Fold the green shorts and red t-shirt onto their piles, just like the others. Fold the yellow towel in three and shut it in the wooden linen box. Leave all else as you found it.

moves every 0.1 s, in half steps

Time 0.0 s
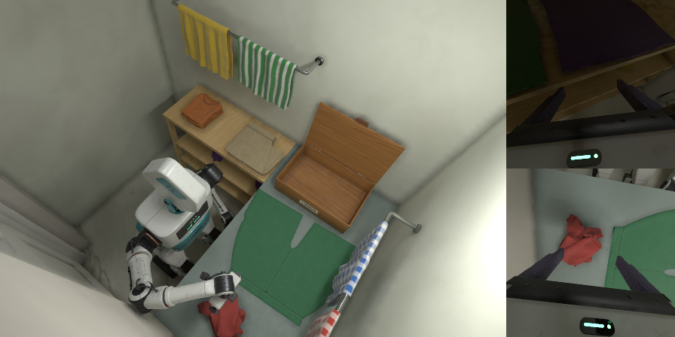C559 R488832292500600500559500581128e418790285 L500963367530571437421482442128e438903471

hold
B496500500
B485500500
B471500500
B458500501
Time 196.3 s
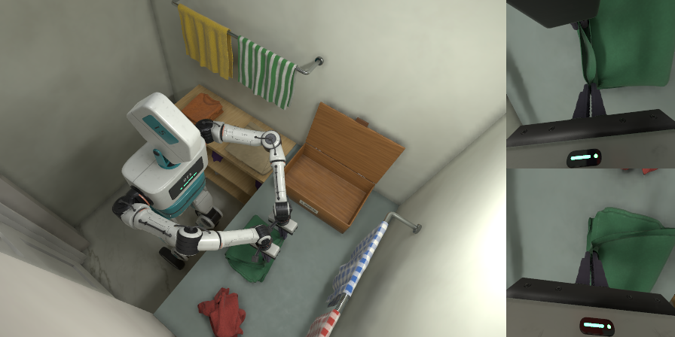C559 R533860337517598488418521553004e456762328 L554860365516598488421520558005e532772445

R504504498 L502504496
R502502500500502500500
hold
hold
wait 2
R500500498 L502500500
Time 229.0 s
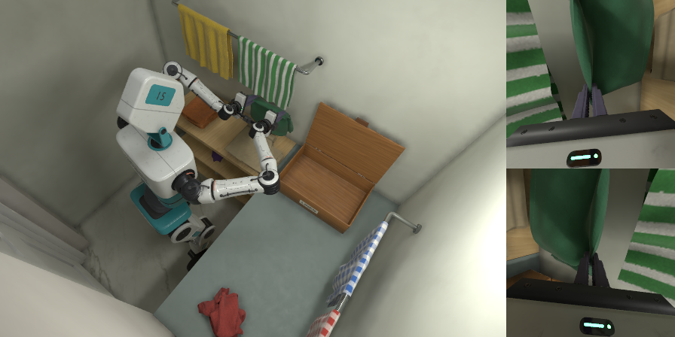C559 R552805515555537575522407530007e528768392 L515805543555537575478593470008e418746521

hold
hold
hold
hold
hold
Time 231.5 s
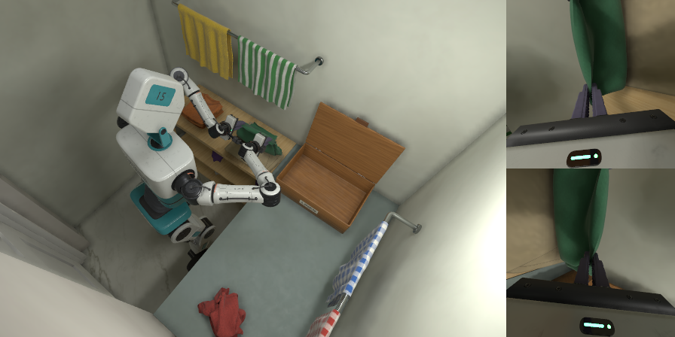C559 R536837493549557566534418546007e529776382 L499837521548558565466581453008e423756521

R482534476494500505500 L482534476494500503500
R482534476494500503500e500504496 L482534476494500505500
R482536476494500503500e500504498 L482534476494500505500
R482536476494500505500 L482534476494500503500
R482536476494500505500 L482534476494500503500
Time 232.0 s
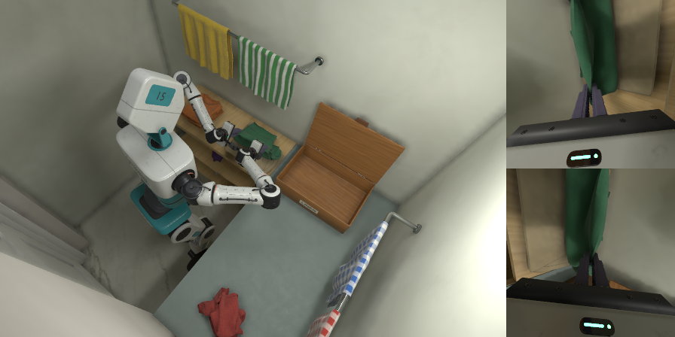C559 R531847487546563563538422550007e529778381 L494847514546564562463577449008e425761521

R482534478494500503500 L482534476496500506500e513514491
R482536476494500503500 L482534476496500506500e513514489
R484536477494500505500 L482536476494500503500e511518493
R484534477494500505500 L482534476494500503500
R484534479494500503500 L484532479494500503500
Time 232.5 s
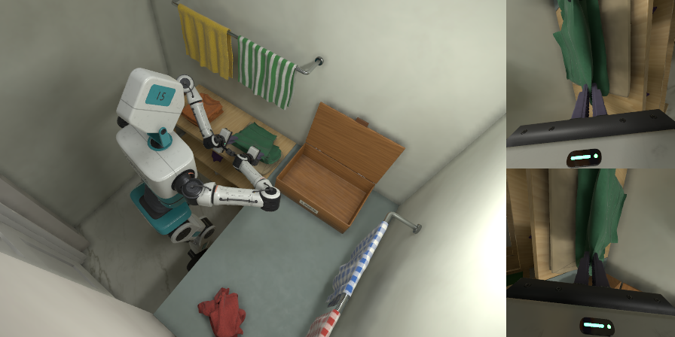C559 R527856481544567559540426554007e529781379 L490855508544568559460574446008e428765520

R485530483496500504500 L486528481494500503500
R489522487 L489522485496500504500
R493516489498500502500 L493516489
R497510494 L496510496498500502500
R498506496498500502500 L498504498
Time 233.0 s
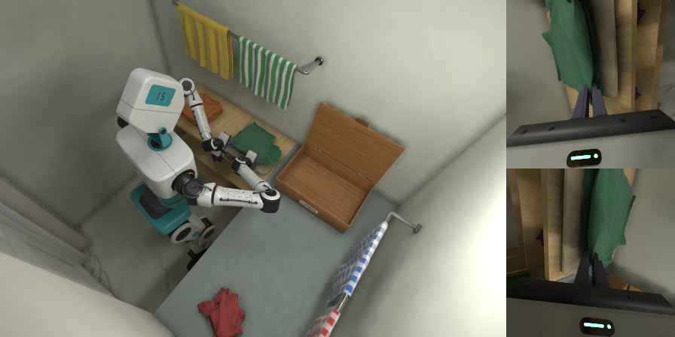C559 R524861477543569558542428555007e529784378 L487861504542571557458571443008e429769519

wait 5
L502502502
hold
hold
hold
L498502498
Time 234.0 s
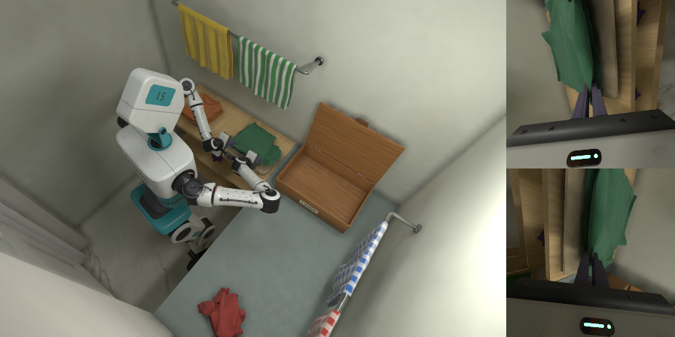C559 R524861477542570558542428556007e529784378 L487861504542571557458571443008e429769519

R498502498498500502500
R496504496496498502500 L496504496498498502500
R495506492496498502500 L495506494496498504500
R493510489494500503500 L493508489496500504500
R491510487494500505500 L491510489496500504500
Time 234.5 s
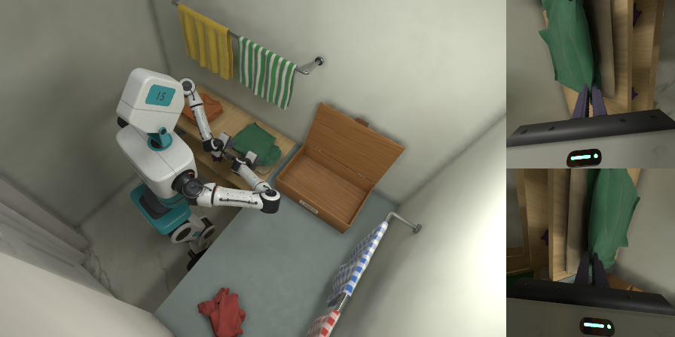C559 R523862476541572556543431558007e529784378 L486862503541573555457569441008e429770519

R493510489494500505500 L491510487496500506500
R493510487494500503500 L491510487494500505500
R495508490494500503500e502490506 L491508489
R495506492494500503500 L493508493496500502500
R497506494 L496506496
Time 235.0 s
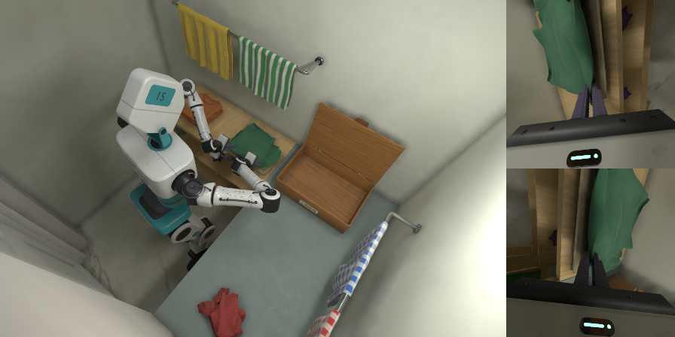C559 R521864473538576553545435561007e529782378 L484864500539576552455565439008e429771520

L496504498498498504500
R500504496
hold
L500502500
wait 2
R500500500500500500500
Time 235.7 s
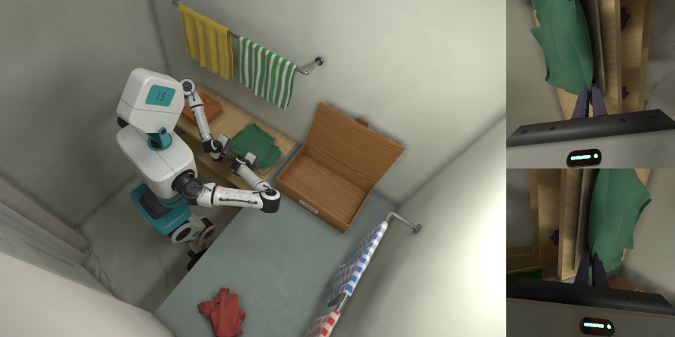C559 R521864472538576553545435562007e529782378 L484865500537577552455564438008e429771520

hold
hold
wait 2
R500502500498500500525 L500502500500500500524
hold
hold
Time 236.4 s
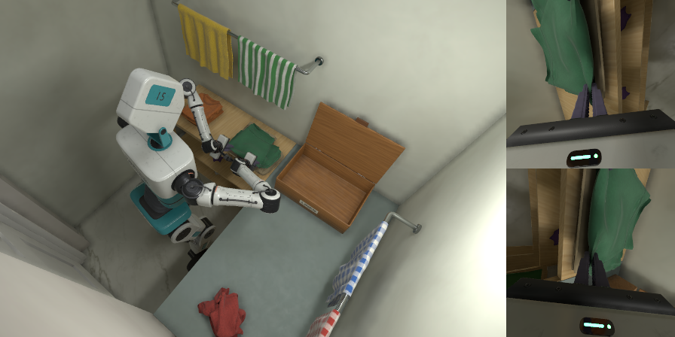C559 R521864472538576553544435562007e529782378 L484865500538576552455565438008e429771519

R500502500500500502500
hold
hold
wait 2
R498498498498500500500 L496502496
R497498494 L493500491
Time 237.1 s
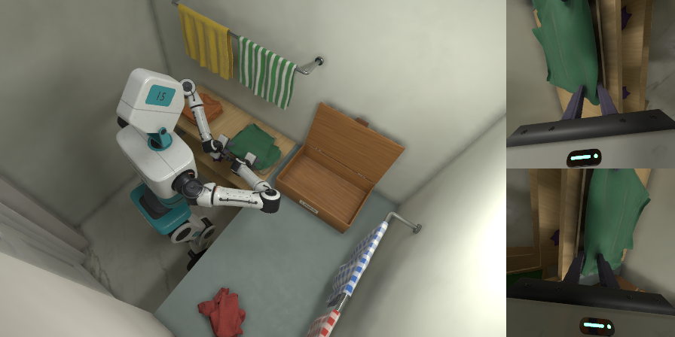C559 R521865472538576552545435562032e529782378 L484865500538576553455565438032e429771519

R493494487498500500500 L489494487
R489488483 L489486485500502500500
R484482479500502500500 L486480479
R482478476 L482478476
R486470481498500502500 L484472481
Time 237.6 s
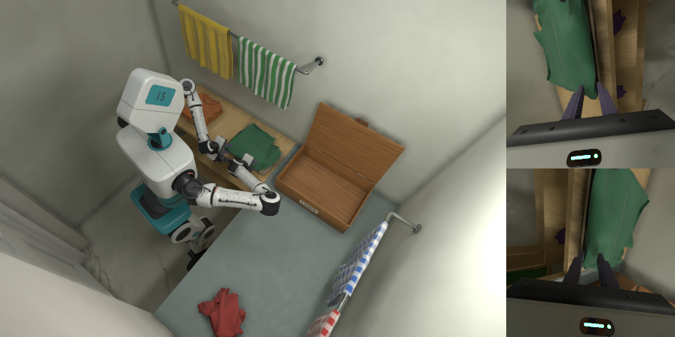C559 R518861468538577551545436562032e529781374 L480861495538577552454564438032e430769519

R491464487 L491466485498500500500
R495462494498500502500 L495462494496500502500
R498460498496502502500 L498460498496500504500
R500458500496502504500e496466502 L500458500496500504500
R500458502496500504500 L500458500e483468509
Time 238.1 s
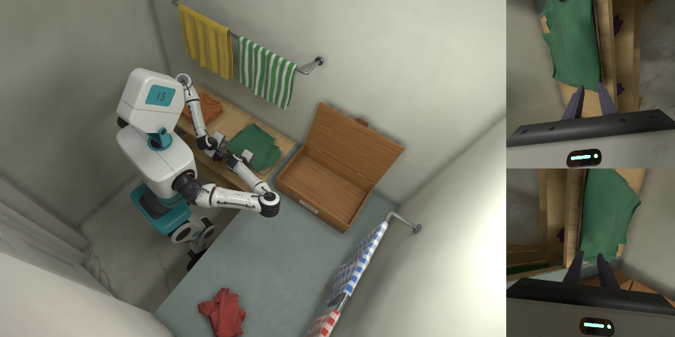C559 R516851465537579549547439564032e528774371 L478851492537579550453562437032e426763521

R500458502496500504500 L500458500498500502500e483466507
R500460502496500502500 L502460500496500504500
R502462502496500502500 L502460502
R502462502 L502462504498500502500
R502466500498500502500 L502466502498500502500
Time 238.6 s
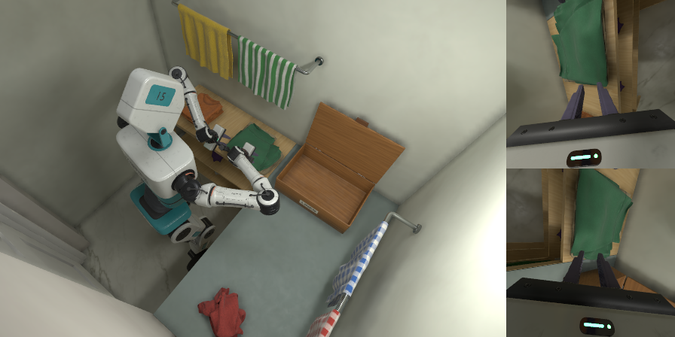C559 R516839466535582546548442566032e527767370 L478839493535581547452558435032e422756523

R502474502498500502500 L502472502498500502500
R504482502 L502482502
R502488502 L502490502
hold
hold
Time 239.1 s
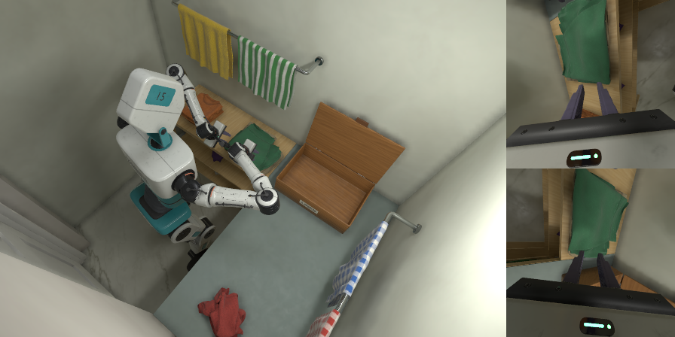C559 R516834466534582545549443566032e526765369 L479834493534582546451557434032e420754523

hold
R500500500496500502503 L498500502498500502503
R502500502494502502510 L496496504496502504510
R503498508490506503500 L495494510494504503500
R505496510484508505522 L493490515490506505523
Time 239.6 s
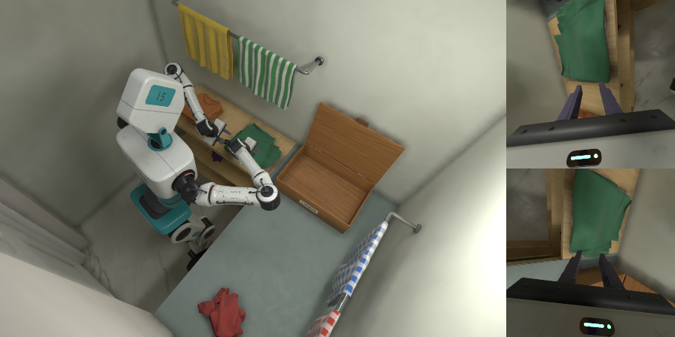C559 R517834467534585541551447568043e526764373 L478834494533584543449554433042e417753526

R509494513477512506500 L488486519487510507500
R509494515475514506513 L486482523485512509512
R507492515473514506500 L484482525483510511500
R507492515471514508512 L484482525481510510513
R507490515471514508500 L484482525481512509500
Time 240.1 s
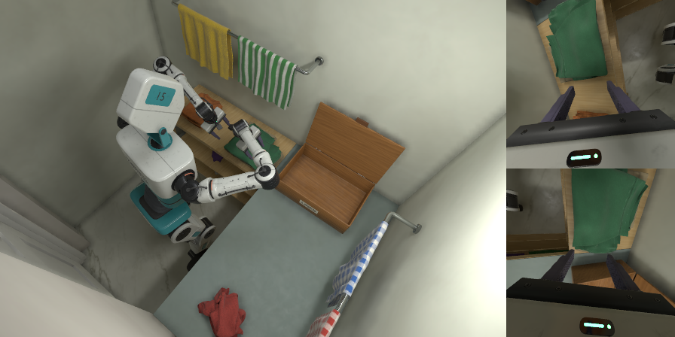C559 R519832471531594512564471571079e525757392 L473828501529593524437538432080e403755536

R507492515473514508508e484482567 L486482523483512509507
R505492512477512506500 L486486521487508509500
R505492508484510505500 L491488517489506507503
R504496504490506503500 L493492511492504505500
R502498504494504502500 L496494506496502502500
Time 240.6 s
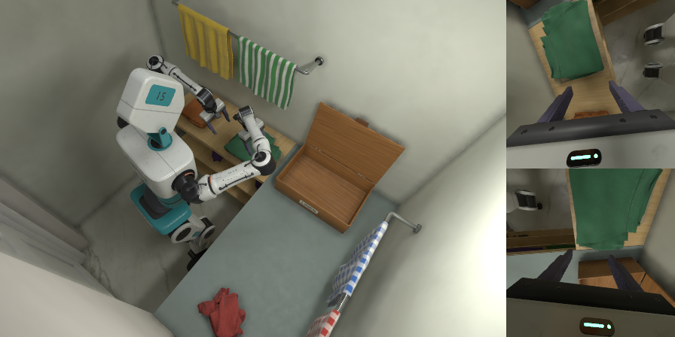C559 R520830473526596493571486569087e521754406 L471825505525596512431526433090e394757542

R502500502496502500500
R502500500498500498503
L500500500
hold
hold
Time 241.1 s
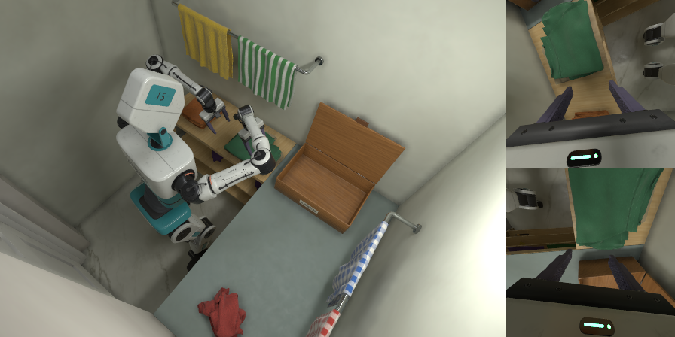C559 R520830474527596491571486569090e521754408 L470825506525596512431526433090e393757542

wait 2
B500500498
B501500493
B501500486
R500500500 B501500479
R500500498 B502500471
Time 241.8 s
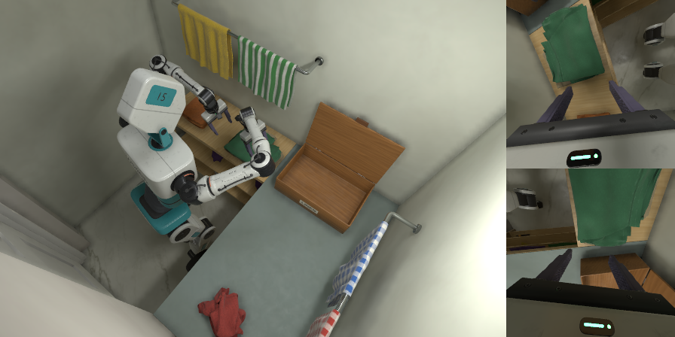C559 R522830471527596491573486566090e520754403 L473825504525596511429526435090e398757542

B503500464
L502500500500502502500 B504500457
B504500451
R500500498 L502500498 B504500445
B504499440
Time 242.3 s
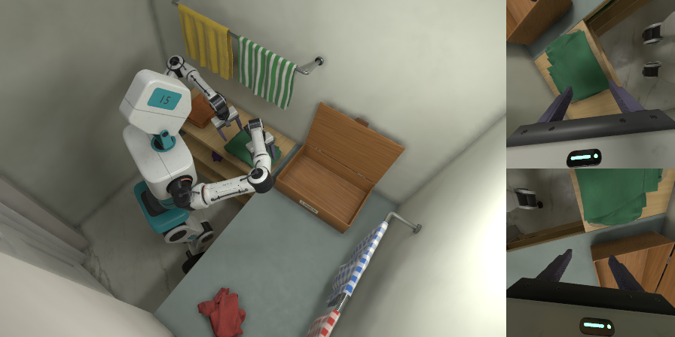C559 R530830452525596486583486554090e517754384 L487825492526596507419525448090e421757542

B505499435
B505500431
B506500427
B506500424
R500500498 L500500498 B506500422
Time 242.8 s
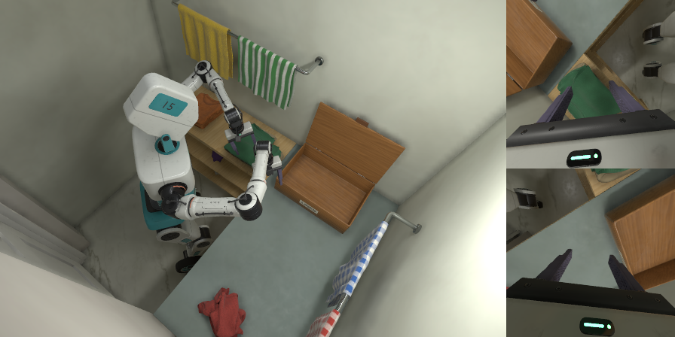C559 R536830415520596480595486528090e506754356 L507825466527596499407525474090e456757534

B506499420
B506499418
B506499418
B506500418
B506500419
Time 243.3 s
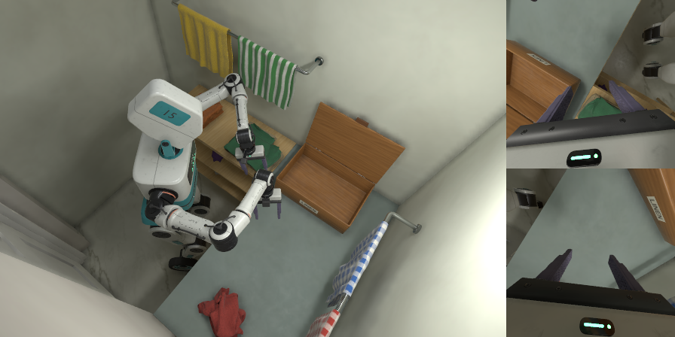C559 R532830378513596475599486500090e483754328 L518825436525596492403525501090e491757513

B506500421
B506499423
B506499425
B505500429
B505500434
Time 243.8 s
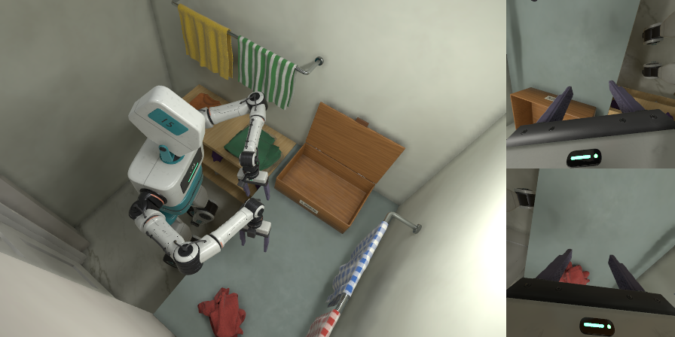C559 R516830344505596473595486471090e456754310 L520825403522596485408525529090e517757485

B505500439
B504500443
B504500449
L500498502 B504500455
R502500502 B503500462
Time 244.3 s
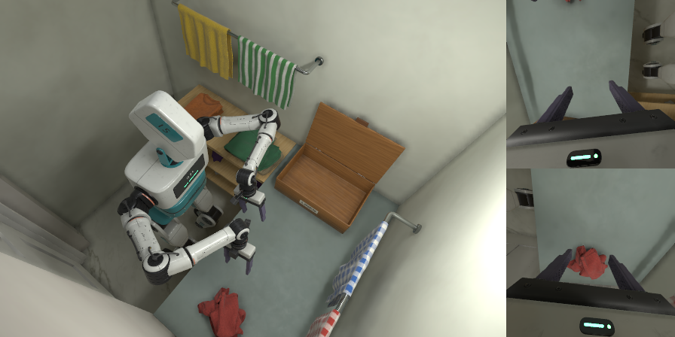C559 R499830322499596472586486451090e433754302 L516825379518596480417525549090e530757461

B502500468
L500500502 B502500476
B501500483
R502500500 B501500490
hold
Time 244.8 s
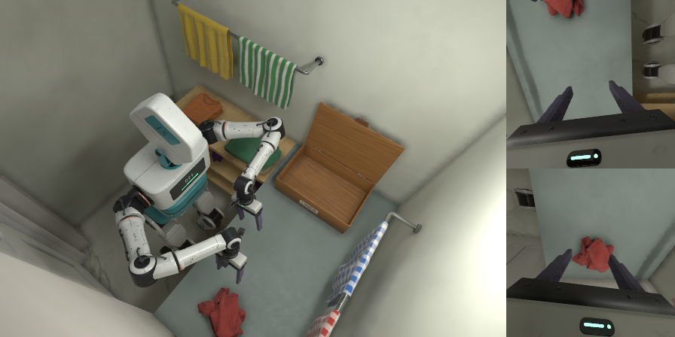C559 R489830313496596472580486442090e424754301 L512825368516596479422525557090e533757451

hold
hold
hold
hold
R500502500498502498500 L502500500
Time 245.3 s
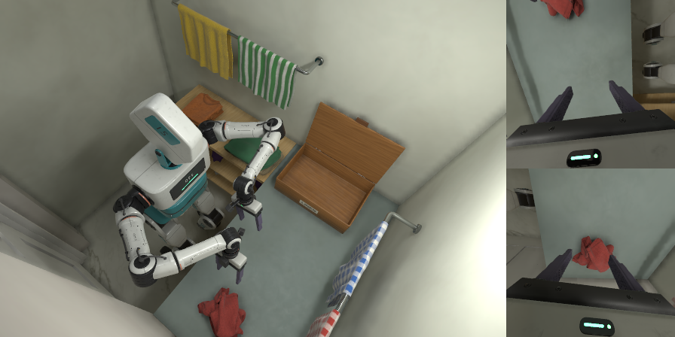C559 R490830313496596472580486442090e425754301 L512825368516596478422526557090e534757451

R502506498496504496496 L506498502
R502512496493508493500 L512496505498500500500
R502518494489512491493 L517492507496502500500
R505522492487516487500 L523492510494502500500
R507526493485520485497 L527490510494502500500
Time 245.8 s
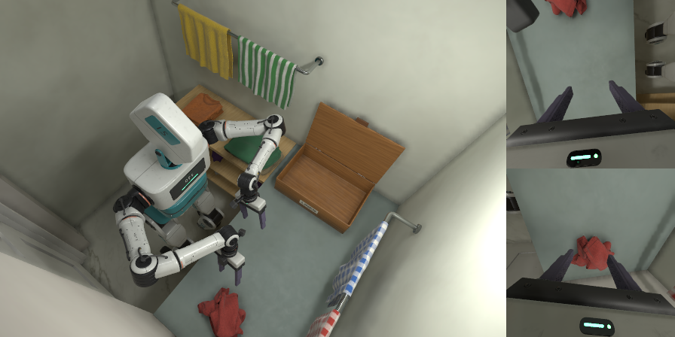C559 R490834312501593463571473435080e425755301 L517823370516596475423528557090e534758455

R505528492481522482500 L531490511494502500500
R505530490481522482496 L531488513494500500500
R505528490481522482500 L531488513494500500500
R505528490481522482497 L531488511494502500500
R505528490481522482500 L531490513494502500500
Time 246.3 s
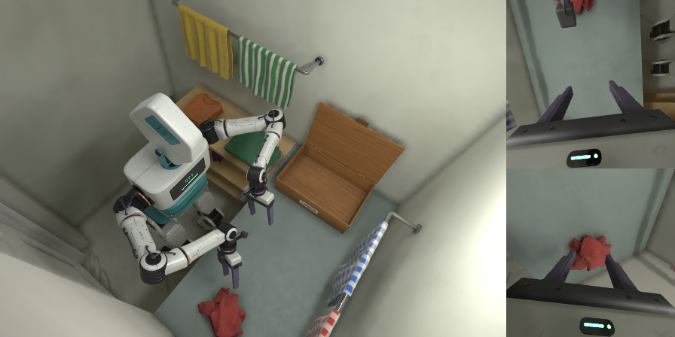C559 R492842310506585448552453429073e431757304 L524820373516594470423531556090e535761465

R505530490481522482496 L531490513494502500500
R503528490479522482500 L531490513494502500500
R503528490479522482497 L531488511494502500500
R503528492481522482500 L531488511494500500500
R501528492481522482497 L529488512494500500500
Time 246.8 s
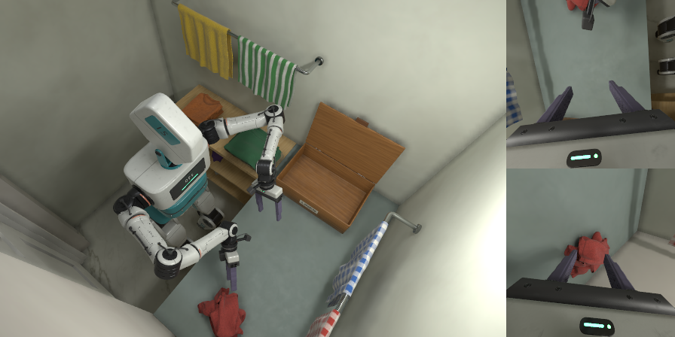C559 R493850307507573432528433431066e440763309 L533817376515592464424534556090e535763474

R503526492481522482500 L529490512494502500500
R503524492483520483497 L529490512494502500500e496504530
R503522492485518485500 L525492510e496502522
R500518494487514489500 L519492508496500500500e497502516
R500512496493510493500 L514494505
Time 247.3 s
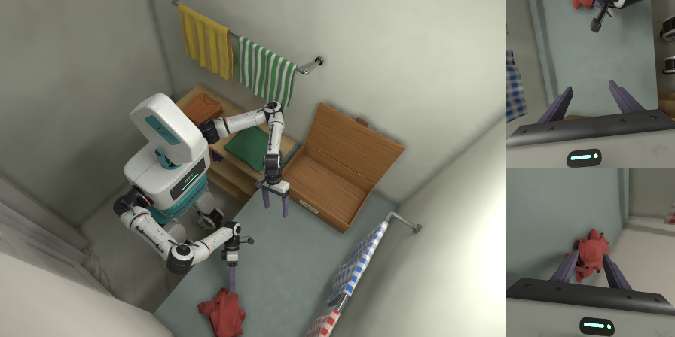C559 R493856305503560420504420440060e448772315 L540814380515590459425537555090e534765481

R498506498496506496500 L508498503
R498504500498502498500 L502500500
hold
hold
hold
L500500500500502500500
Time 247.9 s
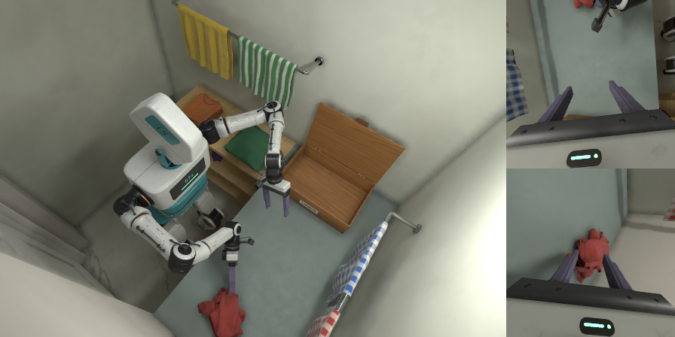C559 R493857305502559419501419441060e449773315 L541814380515590459425537555090e534765482

hold
R502504498
R502508498
R500512496
R500516494500500500503
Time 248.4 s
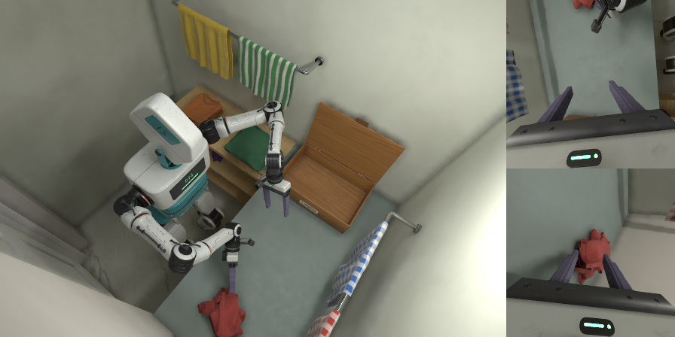C559 R493859304502559419502419441060e450774316 L541814380515590459425537555090e534765482

R501522492
R501524488500500500504
R499524486
R499522484500498500503
R502518480
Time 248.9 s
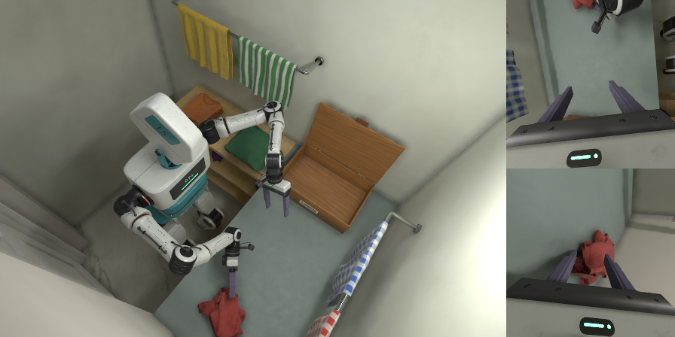C559 R493865301502559419502419441067e449778315 L541814380515590459425537555090e534765482

R502512476
R500506474
R500502474
R500500472
R502500476e485506485
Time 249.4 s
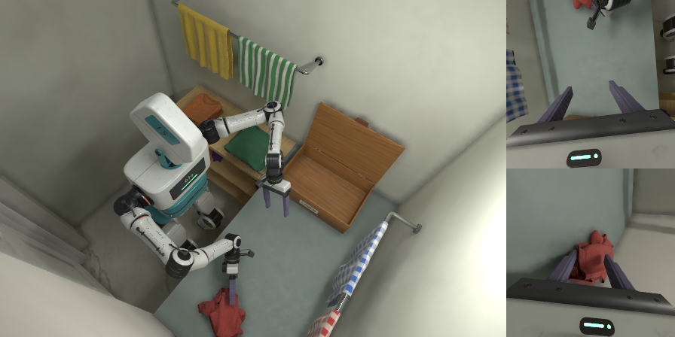C559 R494866294503559419502419441067e447778312 L541814380515590459425537555090e534765482

R502500480e485508485
R499500486e493508491
R499500490e496504496
hold
R500500498
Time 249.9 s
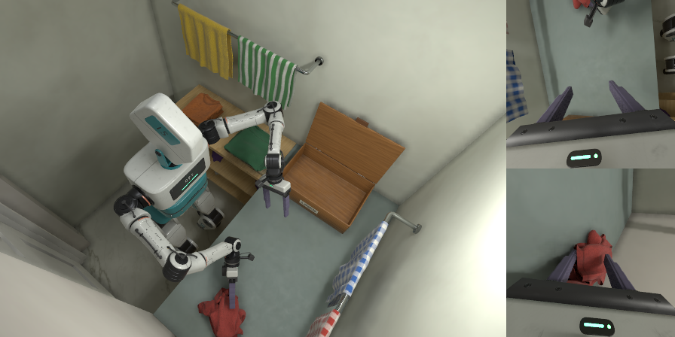C559 R494867290503559419502419441067e445780310 L541814380515590459425537555090e534765482

hold
hold
hold
R500502502500500500490
R500504504500500500479
R500506504
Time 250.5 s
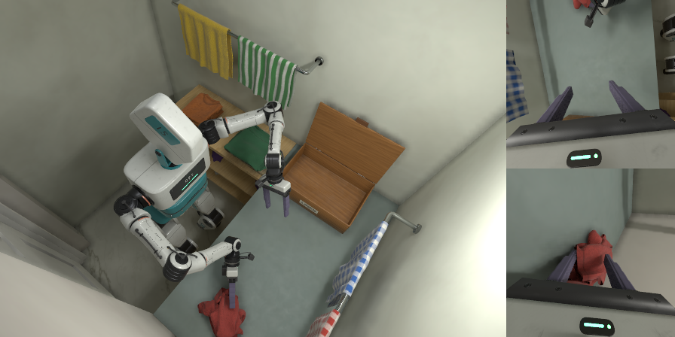C559 R494867291503559419502419441067e445780310 L541814380515590459425537555090e534765482

R500506504500500500468
R500506504
R500506502500500500490
R500504502500500500490
R500504504500500500490
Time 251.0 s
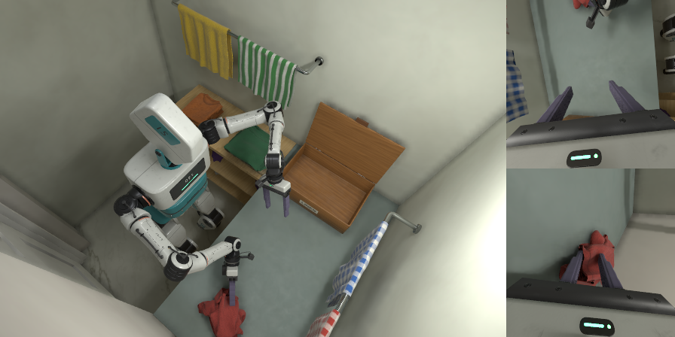C559 R494868291503559419502419441038e445781311 L541814380515590459425537555090e534765482

R500506504500500500490
R500506504500500500490
R500502502500500500490
R500500500500500500490
R500500500500500500490
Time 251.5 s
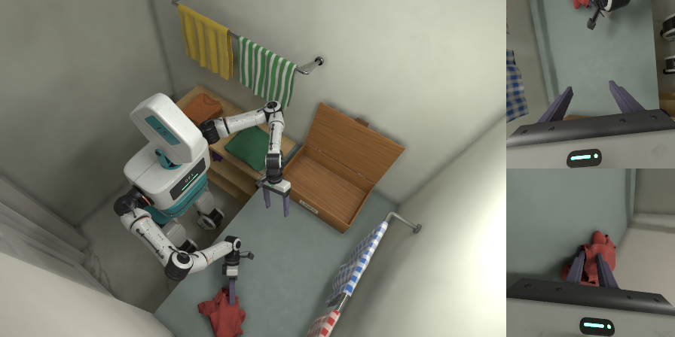C559 R494869292503559419502419441028e446782311 L541814380515590459425537555090e534765482

R500500500500500500490
R500500500500500500490
R500500500500500500491
R500500500500500500491
R500500500500500500491
R500500500500500500491
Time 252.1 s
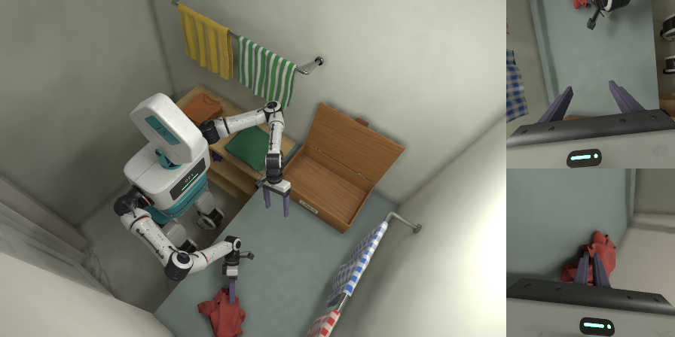C559 R494869292503559419502419441010e446782311 L541814380515590459425537555090e534765482

R500500500500500500495
R500500500500500500495
R500500500500500500495
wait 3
R500500500500500500490
hold
hold
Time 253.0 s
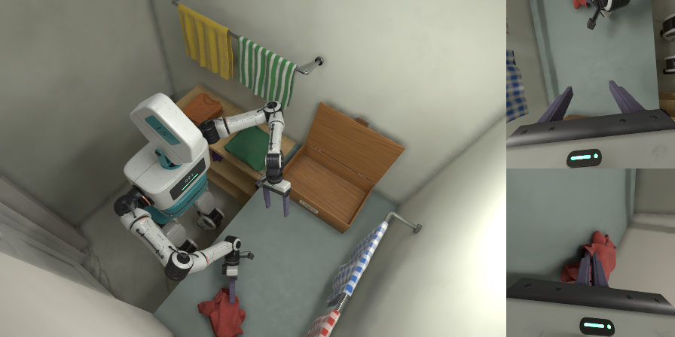C559 R494869292503559419502419441004e446782311 L541814380515590459425537555090e534765482

hold
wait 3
R502492500
R502482502
R502466502502498500500
R504448502504496500500
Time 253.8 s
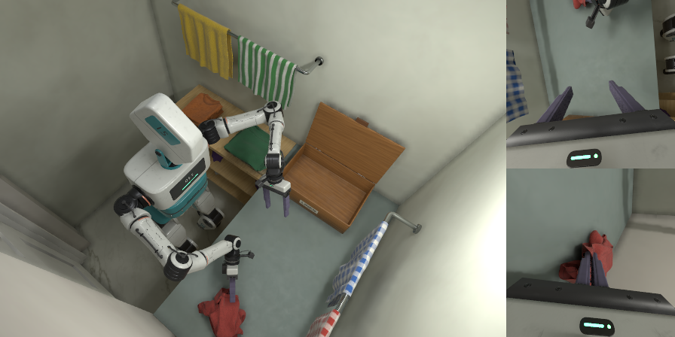C559 R494865292503559419502419441004e445779310 L541814380515590459425537555090e534765482

R504430502506496500500
R506418502506494502500
R508410505504494502500
R508408505504496500500
R507410507506494500500
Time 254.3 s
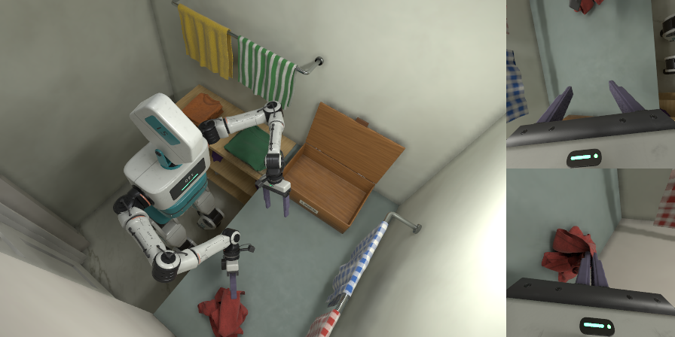C559 R496843294507563423506422437004e438764306 L541814380515590459425537555090e534765482

R507410507506494500500
R509408507504494500500
R509408507504494502500
R511408507502490502500e473448508
R513406507500486500500
